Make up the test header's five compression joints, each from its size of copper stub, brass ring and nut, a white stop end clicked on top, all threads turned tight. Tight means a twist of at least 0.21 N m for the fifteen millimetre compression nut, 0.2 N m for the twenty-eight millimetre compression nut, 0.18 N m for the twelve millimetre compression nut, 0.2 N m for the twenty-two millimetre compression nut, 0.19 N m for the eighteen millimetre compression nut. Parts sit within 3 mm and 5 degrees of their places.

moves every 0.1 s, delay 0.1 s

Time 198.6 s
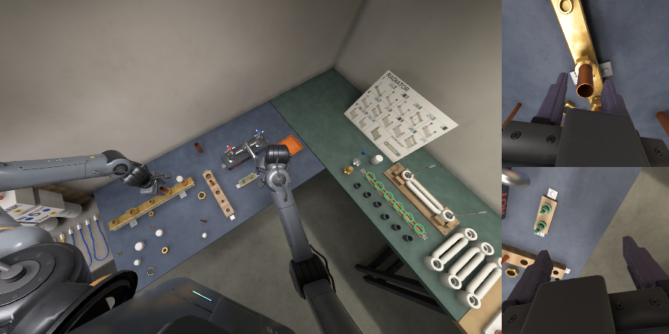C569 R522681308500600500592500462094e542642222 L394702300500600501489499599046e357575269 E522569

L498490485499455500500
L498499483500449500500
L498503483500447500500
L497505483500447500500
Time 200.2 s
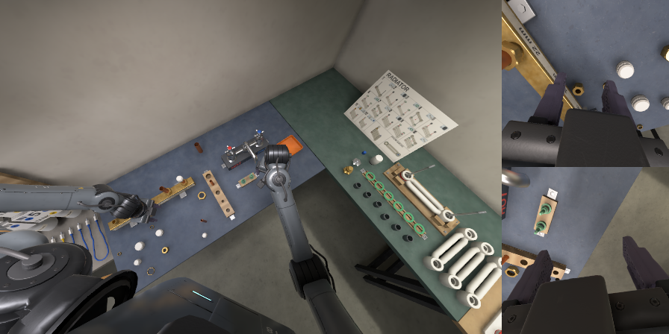C569 R522681308500600500592500462094e542642222 L390710271500600500500500400050e354573264 E522569

L498514483500447500500
L498513483500447500500
L497513483500447500500e504510507
L496513483500447500500e505511506
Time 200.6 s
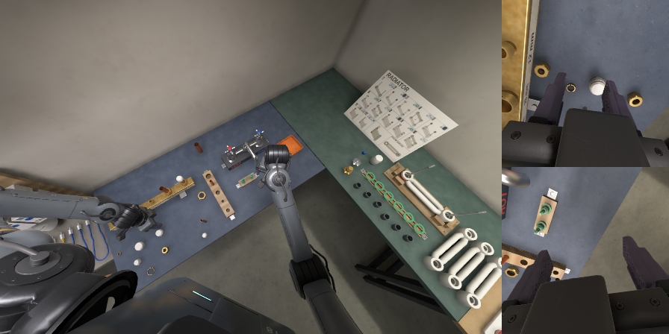C569 R522681308500600500592500462094e542642222 L389716264500600500572500431050e355577265 E522569

L497514484501445500500
L497514480500446500500
L498513483500448500500
L498510487500456500500
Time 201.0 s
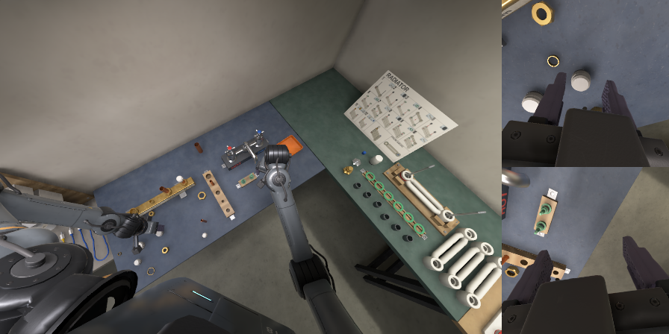C569 R520682306500600500593500462094e541643220 L386723254500600500600500505050e356583265 E522569

L498508490500467500500
L499505494500481500500
L500502497500493500500
L500500500
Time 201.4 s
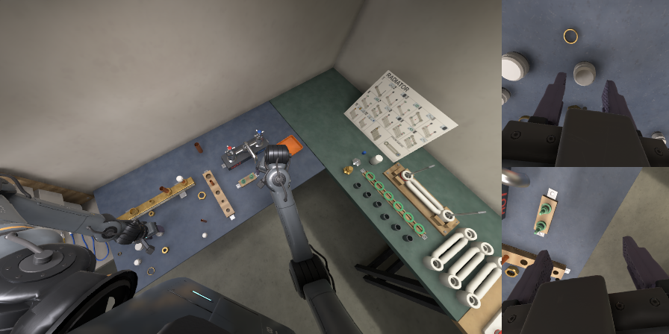C569 R520682306500600500593500462094e541643220 L385727249500600500585500553050e357587265 E522569

hold
hold
L499504501
L499509501
